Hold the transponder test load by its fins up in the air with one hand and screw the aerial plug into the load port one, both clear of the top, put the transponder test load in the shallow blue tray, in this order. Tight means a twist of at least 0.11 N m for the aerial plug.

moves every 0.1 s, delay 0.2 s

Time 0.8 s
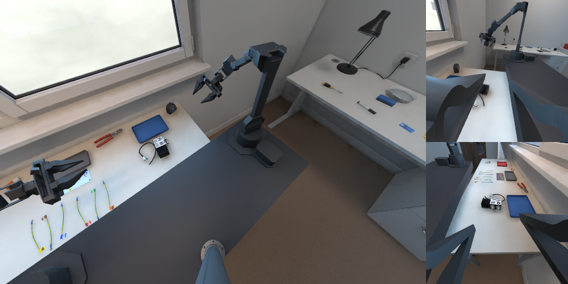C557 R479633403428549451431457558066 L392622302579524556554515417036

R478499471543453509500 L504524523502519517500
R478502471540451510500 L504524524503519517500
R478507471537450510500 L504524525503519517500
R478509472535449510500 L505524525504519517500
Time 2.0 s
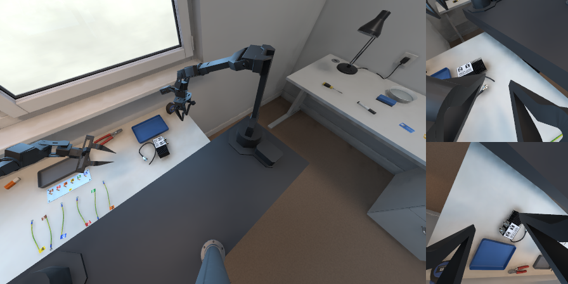C557 R462645376489593466506467406066 L394648322574566511486532406036

R475513471523442509500 L505525523505516514500
R474513471522442508500 L505525523505515513500
R474514472521442507500 L505525522505514513500
R472514471521441506500 L505524522505514512500
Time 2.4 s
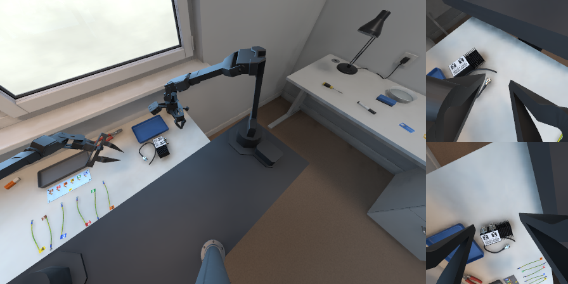C557 R456650367496599486564492424066 L395658328564577503466532412036

R471516471521441504500 L505524521505513512500
R470517470520441503500 L506524521505512510500
R469518469520441502500 L507525521504511509500
R466522467520441501500 L508526521504510507500
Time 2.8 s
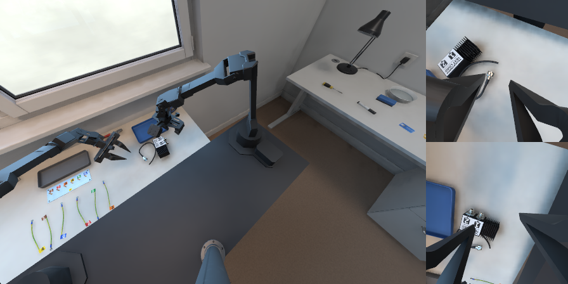C557 R449656359495600506597506478066 L396667334554584497450529418036

R463527464520442500500 L510526519503508505500
R464531467517452499500 L511523514502506503500
R469532475511468498500 L511517510501504502500
R477525484506483499500 L509510508
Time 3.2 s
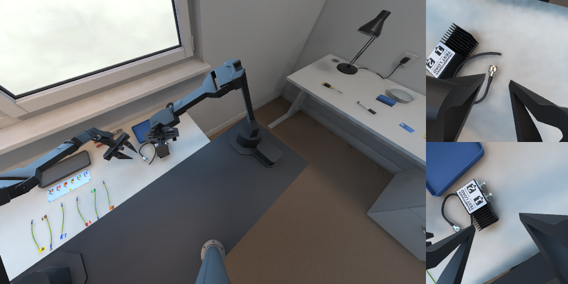C557 R439666349488597522591502541066 L398678339548588494441526423036

R484514492
hold
hold
R493496498 L502494505502500500494
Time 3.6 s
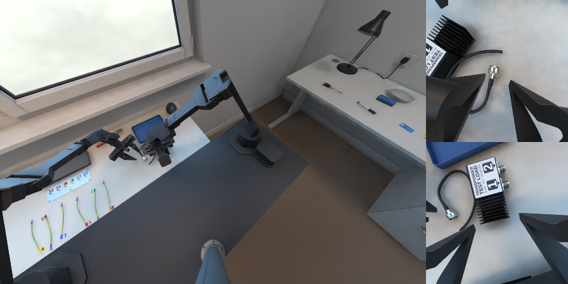C557 R435673346488596525585497553066 L400682339547588492439525425036

R491499501 L504498505502501499500
R489502504500498502500 L506503505
R486506508 L508505505502502499500
R484509511 L510505507503502499500
